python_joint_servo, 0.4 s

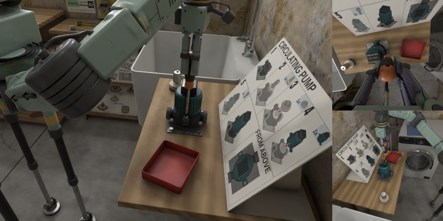R joints 27 114 -63 93 -62 114 72, 626 190 235, 0 -1 -100, 10 -99 0, 31. Torso joints 602. Base. Camera 790 -364 511, -31 74 -60, 92 40 2
arm.servo_j([0.471, 1.989, -1.093, 1.622, -1.085, 1.986, 1.254])
arm.gripper.move(0.031)
torso.move(0.602)
base.move(0.000, 0.000, 0.000)

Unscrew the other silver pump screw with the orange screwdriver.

arm.servo_j([0.468, 1.981, -1.087, 1.627, -1.088, 1.989, 0.291])
arm.gripper.move(0.022)
torso.move(0.601)
